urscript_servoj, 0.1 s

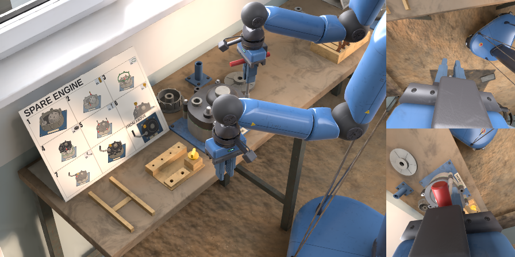R joints -27 11 101 0 -111 169, 449 -31 203, 0 0 -100, -61 79 0, 10. L joints 21 6 104 0 -110 -69, 441 355 187, 0 0 -100, -74 -67 0, 19. Torso joints 830. Base. Camera 245 1430 1402, 18 -70 -70, -97 -25 0
servoj([-0.4627, 0.1842, 1.7616, 0.0005, -1.9427, 2.9446]) # right
rq_move(229) # right
servoj([0.3676, 0.1066, 1.8089, -0.0023, -1.9164, -1.1997]) # left
rq_move(205) # left
set_torso([0.830])
set_base([0.000, 0.000, 0.0000])

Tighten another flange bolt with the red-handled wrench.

servoj([-0.4623, 0.1905, 1.7780, 0.0011, -1.9658, 2.7351]) # right
rq_move(255) # right
set_base([0.000, 0.000, -0.0001])
